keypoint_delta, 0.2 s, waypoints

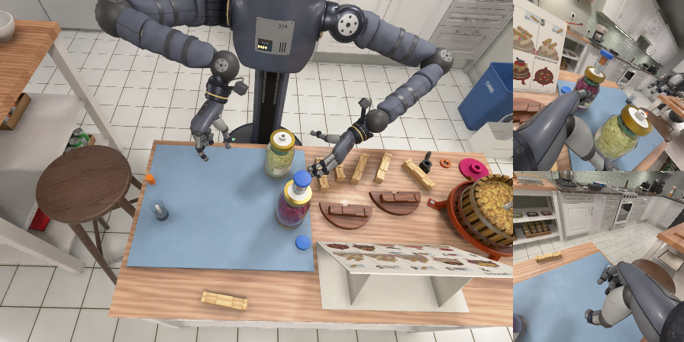R -83 644 461, 27 91 -31, -82 5 -57, 36, tips 15 12 124, 15 82 126, 6 44 74, -10 40 66, -21 39 59. L 200 719 523, -90 41 15, 17 0 99, 96, tips 15 25 116, 21 -119 116, 4 -119 118, -13 -119 114, -28 -113 96. Base. Camera 874, 4 85 53, 100 -4 0

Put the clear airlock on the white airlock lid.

R440521490524484485521484474t500498500i500501500m500500500r500500500l500500500 L500500500t500501500i500500500m500500500r500500500l499497498 B500500500
